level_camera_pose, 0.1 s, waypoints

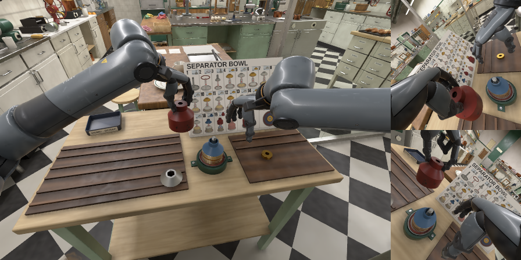R 137 334 416, 0 100 1, -36 -1 93, 82, tips 17 -3 124, 28 95 125, 6 96 125, -17 96 121. L -50 282 459, 1 100 1, -62 2 -78, 33, tips 16 -27 123, 26 -77 124, 6 -76 124, -14 -43 56. Base. Head 3 40. Camera 494, 0 64 77, 100 0 0
R534584354500600501464499593082t500500500i500500500m500500500r500500500 L487570365501600501438502422033t500500500i500500500m500500500r500500500 B500500500 E500500

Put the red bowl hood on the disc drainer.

R522583353500600501463499593082 L476571370501600501442502419019t506463483i498521495m500520493 E499500
